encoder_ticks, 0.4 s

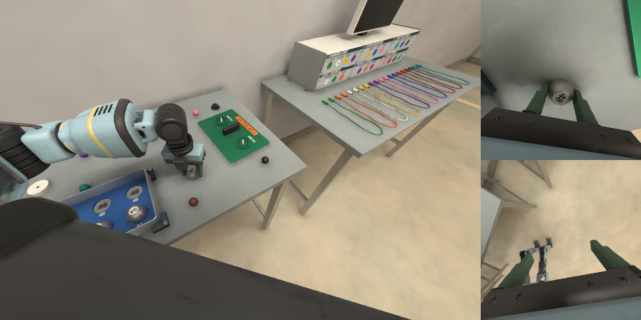R joints 14 121 35 104 -56 99 -150, 409 -402 1150, 0 0 -100, 0 -100 0, 110. L joints 100 54 -81 115 78 -89 69, 455 254 837, 0 0 -100, 17 -99 0, 47. Torso joints 390. Base. Camera 194 19 1287, 61 15 -78, 25 -97 0
2208,3420,2448,3228,1406,3174,338,110,3185,2666,1124,3354,2937,1037,2838,47,390,0,0,2048

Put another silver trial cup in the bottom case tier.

2208,3420,2448,3228,1406,3175,338,110,3196,2668,1133,3360,2950,1023,2840,37,390,0,0,2048
